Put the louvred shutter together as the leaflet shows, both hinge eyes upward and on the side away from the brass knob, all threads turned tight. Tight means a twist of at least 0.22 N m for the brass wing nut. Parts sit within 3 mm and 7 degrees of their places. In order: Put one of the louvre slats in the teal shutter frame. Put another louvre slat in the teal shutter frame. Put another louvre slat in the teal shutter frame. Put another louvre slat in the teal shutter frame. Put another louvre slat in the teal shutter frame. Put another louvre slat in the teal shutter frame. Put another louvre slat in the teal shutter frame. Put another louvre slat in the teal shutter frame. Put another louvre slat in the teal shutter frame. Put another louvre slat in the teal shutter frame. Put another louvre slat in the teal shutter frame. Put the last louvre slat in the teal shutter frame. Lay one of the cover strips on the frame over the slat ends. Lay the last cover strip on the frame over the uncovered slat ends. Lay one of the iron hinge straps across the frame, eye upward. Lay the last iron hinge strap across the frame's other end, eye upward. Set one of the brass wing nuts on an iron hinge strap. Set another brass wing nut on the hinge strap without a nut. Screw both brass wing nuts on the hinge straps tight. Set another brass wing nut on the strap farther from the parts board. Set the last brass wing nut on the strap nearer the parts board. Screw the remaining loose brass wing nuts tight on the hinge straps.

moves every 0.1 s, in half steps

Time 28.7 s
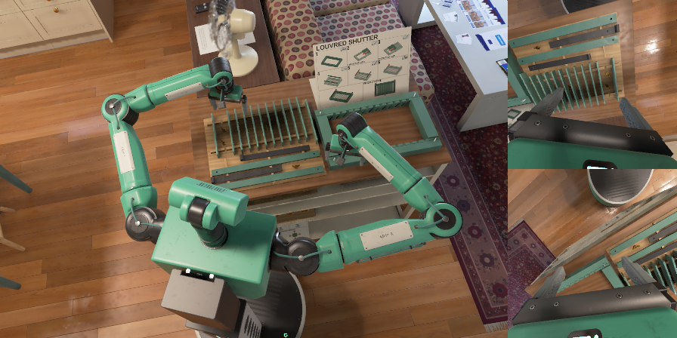C562 R551818419500600500402500522110e605776344 L448805471500600500403500523110e360763446

R497498499 L497498499
B500499503
B499495509
B497489518
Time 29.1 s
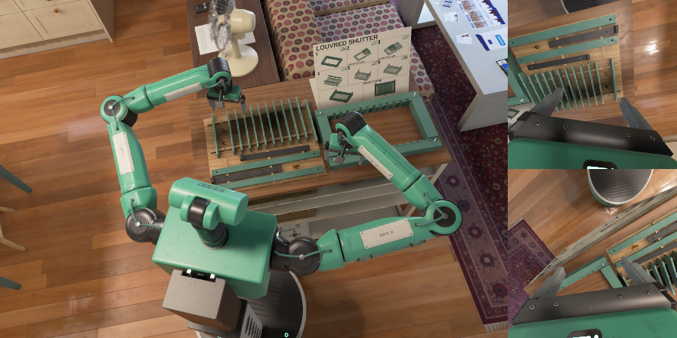C562 R550818421500600500402500520110e606776345 L446805471500600500402500522110e359763444

B495484528
B495479537
B494473546
B493469554
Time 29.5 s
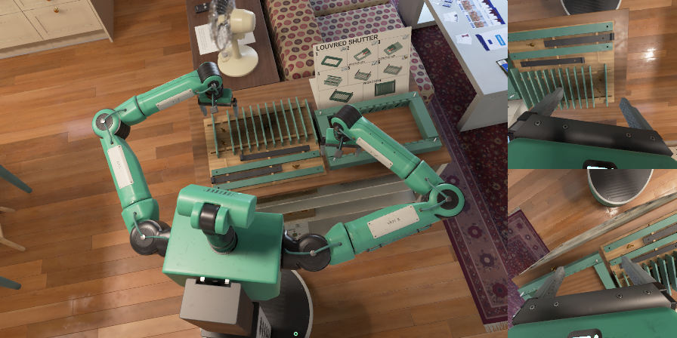C562 R547818428500600500400500508110e611776358 L438805466500600500400500510110e355763431

B492465561
B492461568
B491459572
B491456577
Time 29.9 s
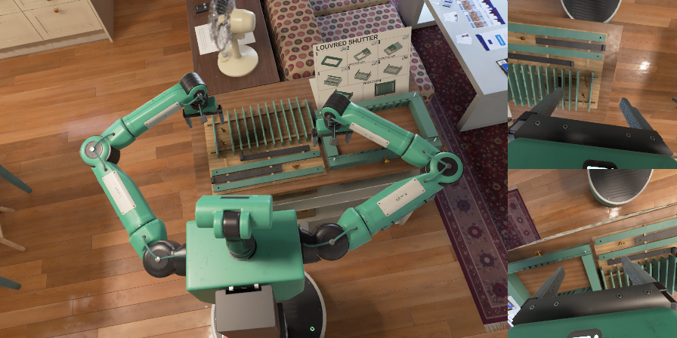C562 R539818440500600500401500488110e615776384 L425805455500600500401500490110e350763405

B491454580
B491452583
B490452584
B490452583
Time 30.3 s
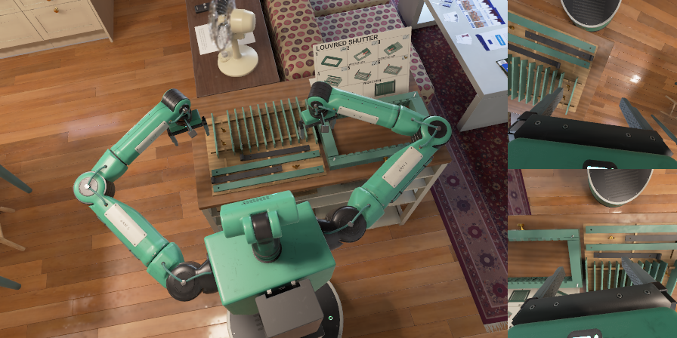C562 R527818453500600500407500464110e614776416 L412805439500600500406500466110e352763373

B491453582
B491455579
L499500498 B491457576
B491459572
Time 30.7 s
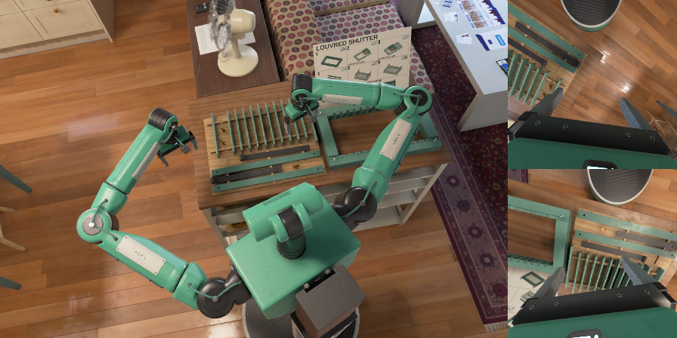C562 R512818461500600500417500444110e606776446 L404805421500600500417500445110e361763342

B492463566
B493466559
B494470551
B494475544
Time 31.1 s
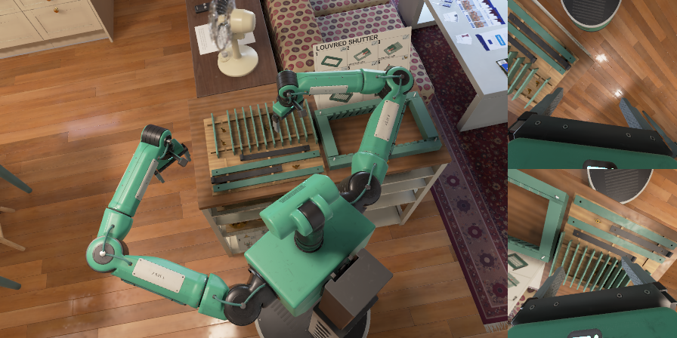C562 R501818465500600500428500431110e595776467 L401805408500600500427500432110e372763322

B495480536
B496485527
B498491517
B499496508
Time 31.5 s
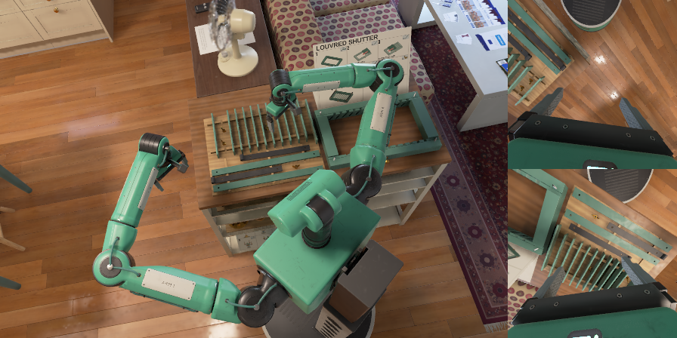C562 R496818466500600500433500426110e588776476 L400805402500600500432500427110e379764312

hold
hold
hold
hold
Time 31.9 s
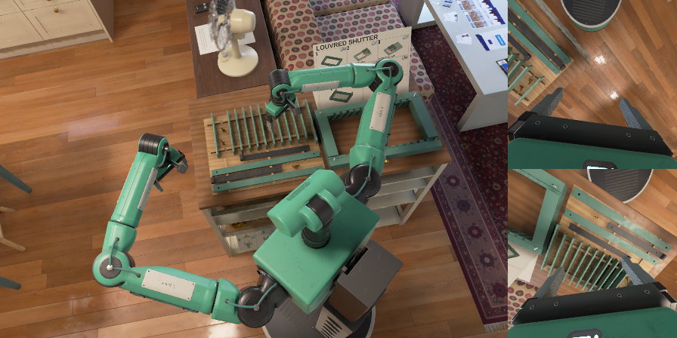C562 R496818466500600500433500426110e588776476 L400805402500600500432500427110e379763312

R507506508500526500460 L496500478500498500500
R515512518500554500460 L490502457500494500500
R522518526500576500460 L483504425500488500500
R526520529500586500460 L477506404500486500500
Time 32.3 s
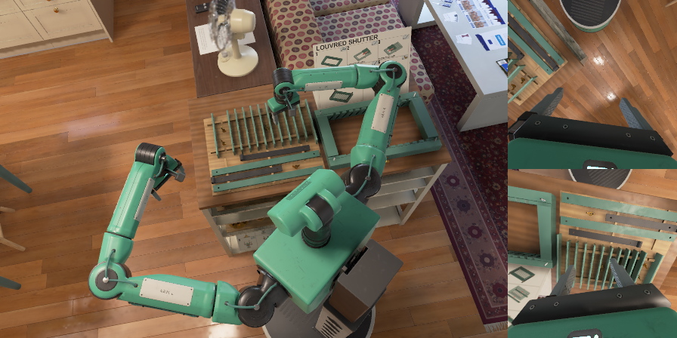C562 R499821471500600500408500460058e591778475 L397806391500600500437500423110e377765304

R527522533502590499460e522508492 L475508392500484500500
R525522533502590499472e522506492 L475508392500484500500
R525522533500592500500e521512492 L474508390500484500500
R525522533500592500500e521510492 L474508390499484498500
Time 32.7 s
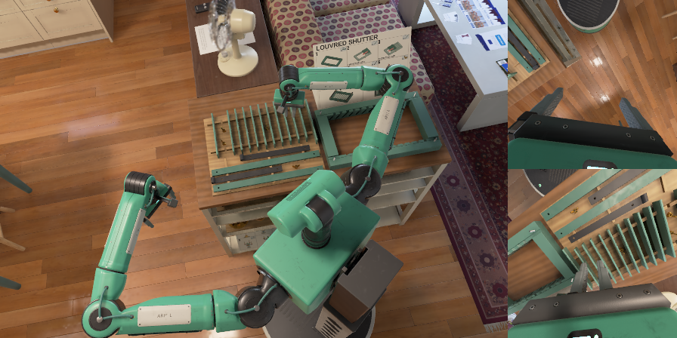C562 R505827479500600500403500526019e597780473 L392808368499600501446500416110e376768281

R527522533500590500500 L475508392499486498500
R528522534502590499500 L475508392500486500500
R528522534502590499500 L475506392498484501500e525522401
R525522533500590500500 L473506395498484501500e531522401
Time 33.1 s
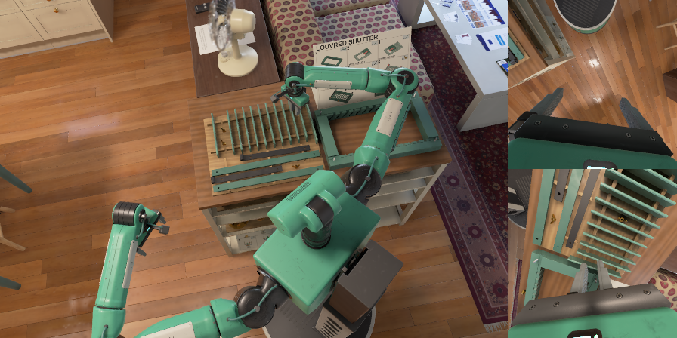C562 R510832486500600500440500580019e602783471 L386810346500600500456500410110e380774258

R526524535500592500500 L473508393500484500500e538530401
R525522533500590500500 L475508394499484498500e542532405
R527522533500592500500 L477506400497486499500
R528522534502592499500 L480506412498488501500
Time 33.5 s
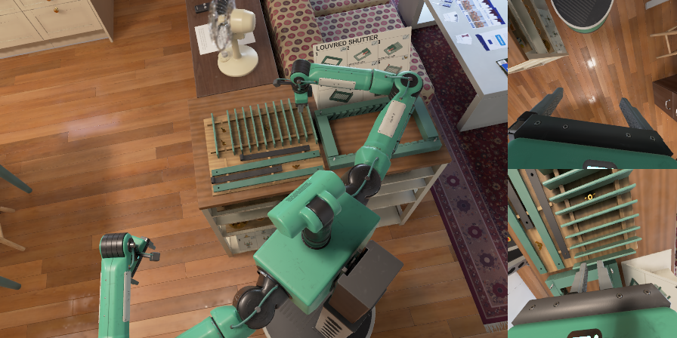C562 R516837494500600500503500600019e606785469 L381811324500600500466500406110e389780237

R526524535501590497500 L486504435500490500500
R526522535500590500500 L491502459500494500500
R526522535500590500500 L496500482
R529524536500592500500 L500500494498498501500
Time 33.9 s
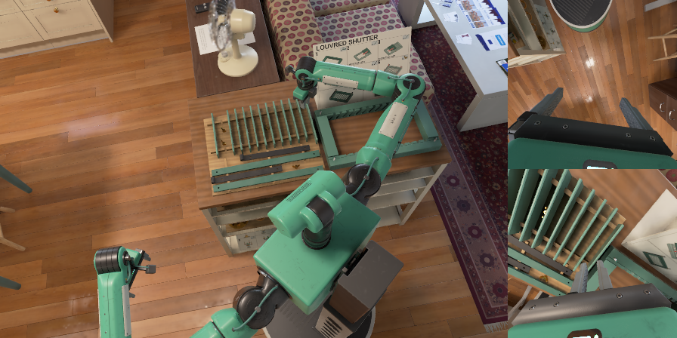C562 R521842501500600499565500576019e608787468 L379812317500600501469500405110e394784229

R526526535502590499500e506498493
R525530533502588499500
R521542528500574500500
R520560520500560500500
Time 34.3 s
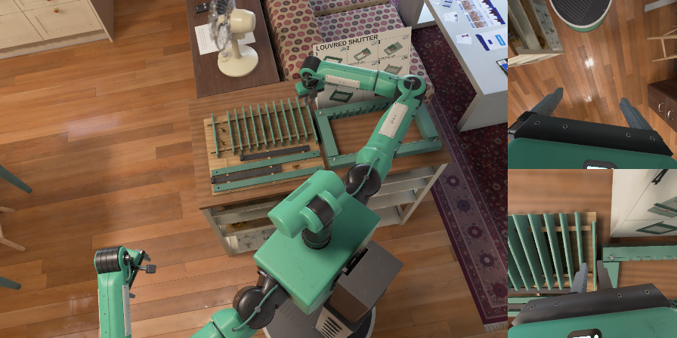C562 R526849508500600500595500532019e610788467 L379812317500600500470500405110e394784229

R511554511500534500500 L502498499
R503536503
R500514500502502499500
R501502497
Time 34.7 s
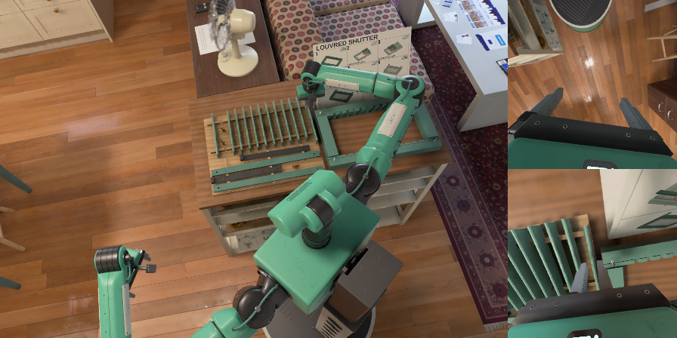C562 R527858510500600500599500516019e610789467 L379812317500600500470500405110e394784229

R501498497
hold
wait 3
R501496497 L503498497
hold
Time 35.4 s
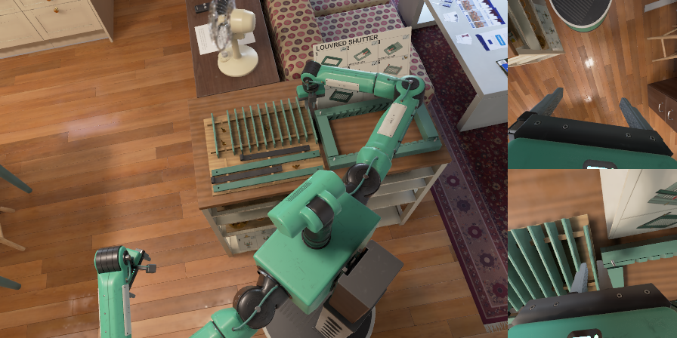C562 R527858509500600500599500517019e610789467 L379812317500600500470500405110e394784229

R501496497
L501498497
hold
R501500497
R499512498
R499528496498500501500
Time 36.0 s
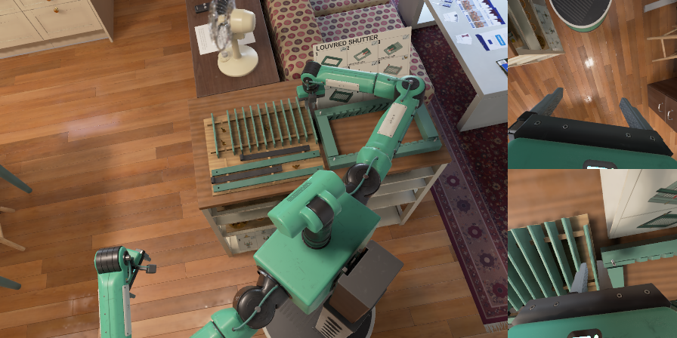C562 R527858509500600500599500517019e610789467 L379812317500600500470500405110e394784229

R499540496
R501542497
R499534498
R499524498
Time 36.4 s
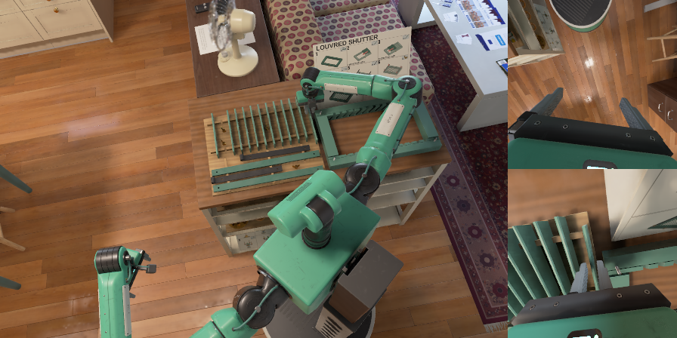C562 R527866509500600499599500517019e608790468 L379812317500600500470500405110e394784229

R502512499
R502504499
hold
R499498498500498500481
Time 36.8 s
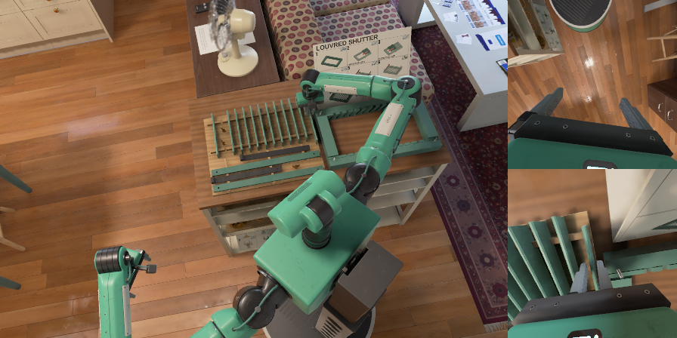C562 R527869509500600499599500517019e608790469 L379812317500600500470500405110e394784229

hold
hold
hold
hold
hold
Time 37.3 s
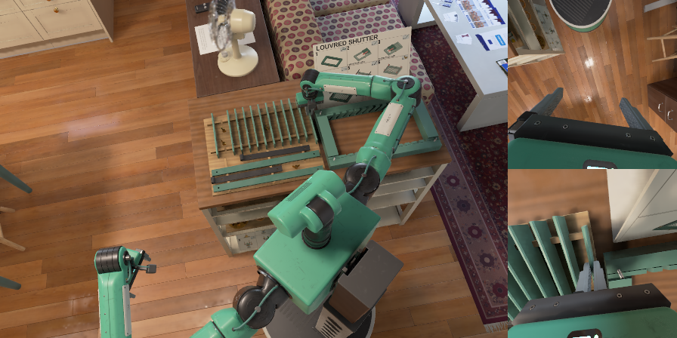C562 R527869509500600499598500518006e608790469 L379812317500600500470500405110e394784229

R502478499
R503454497
R508426486
R515412477
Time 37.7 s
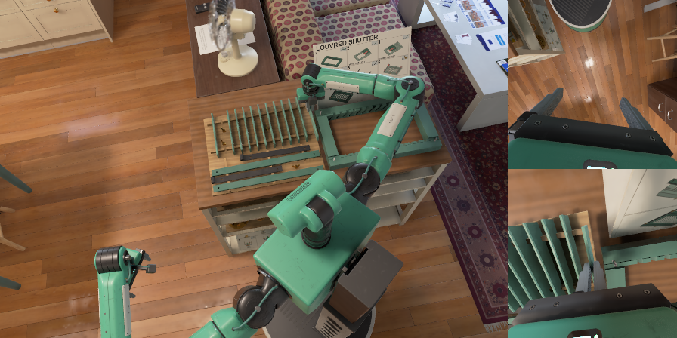C562 R528858508500600499598500518006e610789467 L379812317500600500470500405110e394784229

R542422476500500504500
R569444479497500510500
R598472489497500514500
R616492497496500517500e586528417
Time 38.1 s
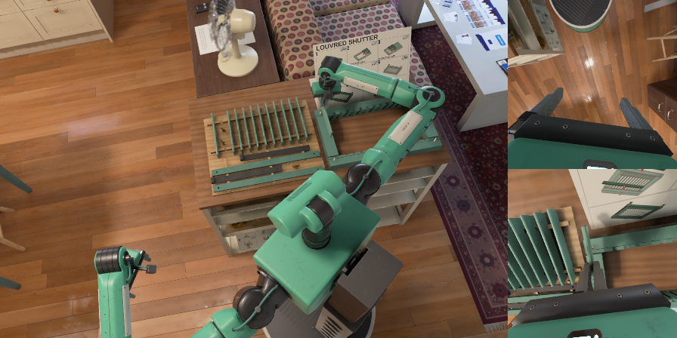C562 R540848504494600498598506518006e624791457 L379812317500600500470500405110e394784229

R626502500496500517500e584534411
R626502500496500517500e573534411
R626502500497500516500e561534413
R624502501498500518500
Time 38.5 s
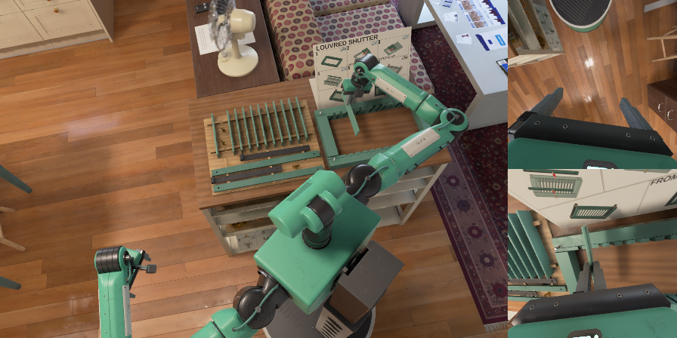C562 R571849505480598496596521517006e640799437 L379812317500600500470500405110e394784229

R622502501496500518500
R627502502496500518500
R627500502497500516500e524524444
R627500502497500516500e517528453
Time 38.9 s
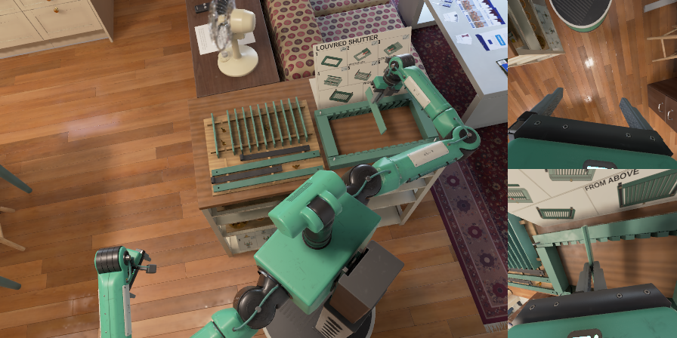C562 R598849505467594493593534516006e648804423 L379812317500600500470500405110e394784229

R624500501498500518500
R624502501498500518500
R627502502497500516500e503506490
R625500502497500516500e498504505
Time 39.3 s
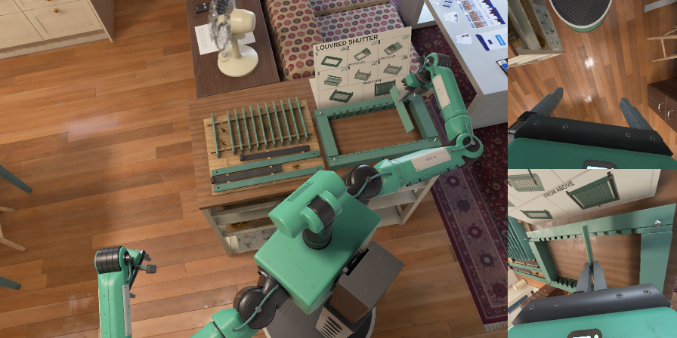C562 R625850506454589491587546516006e649807417 L379812317500600500470500405110e394784229

R618502503497500516500e495490515
R611506501497500514500e493472526
R587516497498500511500
R554526497499500509500
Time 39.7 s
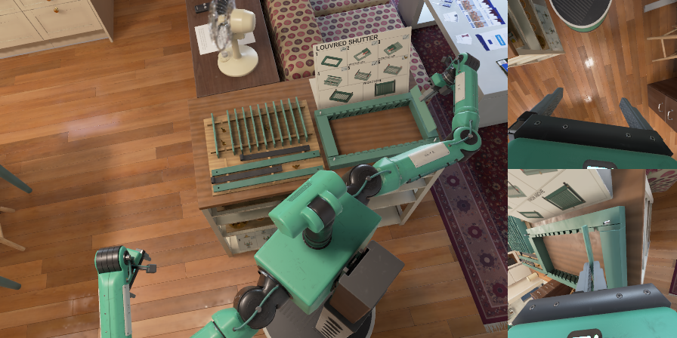C562 R646852506445583490582556515006e648804422 L379812317500600500470500405110e394784229

R520530497500500504500
R499526496
R492514496500500500500
hold
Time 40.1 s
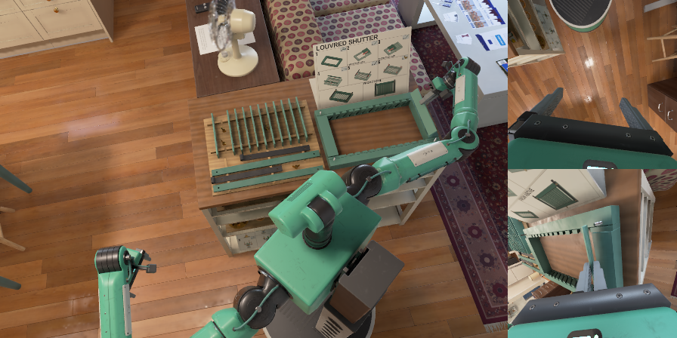C562 R646857505444582489581557514006e647805423 L379812317500600500470500405110e394784229

hold
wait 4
R499502492
R500506487
R501506485
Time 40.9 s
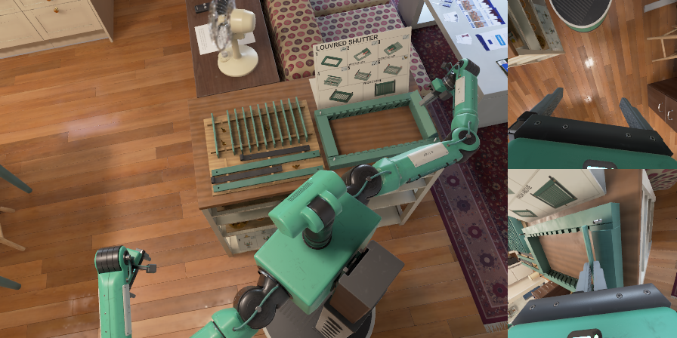C562 R646858504444582489581557514006e648806422 L379812317500600500470500405110e394784229

R500506487499502498500
R492512490
R487516494
R488514496
